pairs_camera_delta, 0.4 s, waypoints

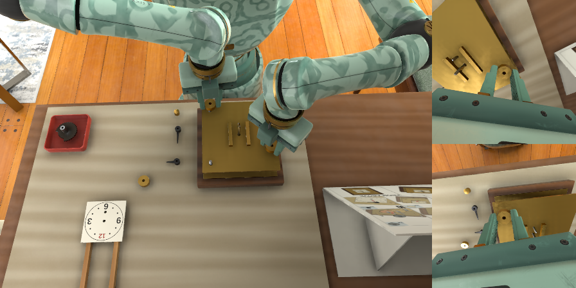R -14 -96 709, 2 44 90, 99 -14 4, 26. L 120 1 657, 3 45 90, 74 59 -32, 26. Base. Camera 706, -3 -44 -90

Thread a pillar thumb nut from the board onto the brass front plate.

R: position x=+2 y=+1 z=+2 rotation rx=+0.3 ry=+0.2 rz=+0.1 grip=-26 | L: position x=+0 y=+1 z=+0 rotation rx=-0.1 ry=+0.3 rz=+0.3 grip=-26 | base forward=+0 left=+0 turn_left=+0.0
